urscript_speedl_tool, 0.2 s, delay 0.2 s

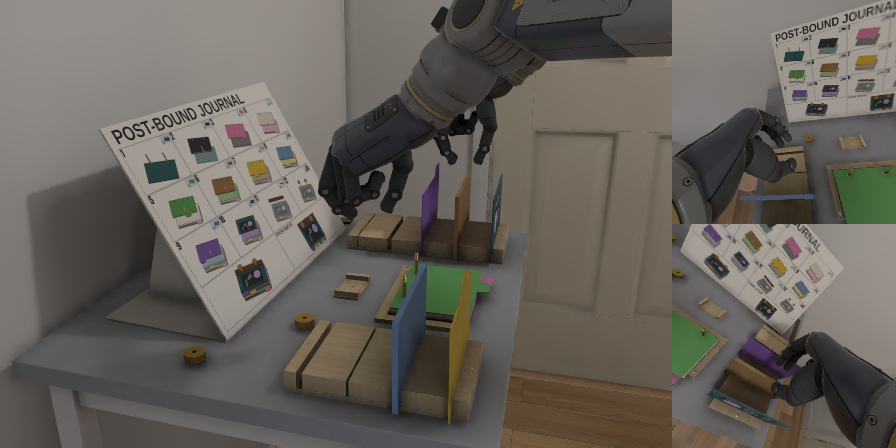R 202 255 1007, 1 100 0, -95 1 31, 26, tips 15 27 125, 24 67 126, 6 68 125, -10 40 66, -22 39 60. L 31 223 679, 2 94 34, 100 -1 -2, 26, tips 15 -27 124, 24 -68 125, 6 -67 125, -10 -40 66, -22 -39 60. Base. Camera 414, -1 34 94, 100 3 0

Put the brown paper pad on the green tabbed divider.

speedl(in_tool([0.000, -0.002, 0.017, 0.00, 0.00, 0.00]), a=5) # right
rq_move(186) # right
set_thumb([0.000, 0.000, 0.000]) # right
set_index([0.000, 0.000, 0.000]) # right
set_middle([0.000, 0.000, 0.000]) # right
set_ring([0.000, 0.000, 0.000]) # right
set_little([0.000, 0.000, 0.000]) # right
speedl(in_tool([0.000, 0.000, 0.000, 0.00, 0.00, 0.00]), a=5) # left
rq_move(187) # left
set_thumb([0.000, 0.000, 0.000]) # left
set_index([0.000, 0.000, 0.000]) # left
set_middle([0.000, 0.000, 0.000]) # left
set_ring([0.000, 0.000, 0.000]) # left
set_little([0.000, 0.000, 0.000]) # left
set_base([0.000, 0.000, 0.00])
